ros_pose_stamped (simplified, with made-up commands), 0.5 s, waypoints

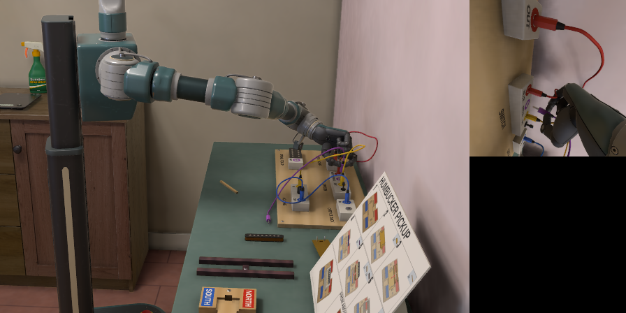R 667 -229 82, -5 -89 -46, 100 -6 1, 0, tips 18 36 106, 19 55 109, 7 46 62, -10 43 55, -22 42 50. Base. Camera 1 -1805 713, 20 92 -34, 98 -21 2
pose: {position: {x: 0.6667, y: -0.2289, z: 0.0818}, orientation: {x: 0.622, y: 0.584, z: -0.378, w: 0.360}}
gripper: {position: 0.0000}
thumb: {thumb_x: 0.0176, thumb_y: 0.0358, thumb_z: 0.1063}
index: {index_x: 0.0185, index_y: 0.0545, index_z: 0.1093}
middle: {middle_x: 0.0067, middle_y: 0.0457, middle_z: 0.0615}
ring: {ring_x: -0.0100, ring_y: 0.0434, ring_z: 0.0550}
little: {little_x: -0.0223, little_y: 0.0421, little_z: 0.0498}
base: {forward: 0.0000, left: 0.0000, turn_left: 0.000}

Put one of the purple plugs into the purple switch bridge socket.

pose: {position: {x: 0.6661, y: -0.2279, z: 0.0756}, orientation: {x: 0.607, y: 0.588, z: -0.397, w: 0.358}}
thumb: {thumb_x: 0.0188, thumb_y: 0.0483, thumb_z: 0.0999}
index: {index_x: 0.0212, index_y: 0.0414, index_z: 0.1008}
middle: {middle_x: 0.0067, middle_y: 0.0458, middle_z: 0.0614}
ring: {ring_x: -0.0105, ring_y: 0.0432, ring_z: 0.0555}
little: {little_x: -0.0219, little_y: 0.0422, little_z: 0.0497}
base: {forward: 0.0000, left: 0.0001, turn_left: 0.000}
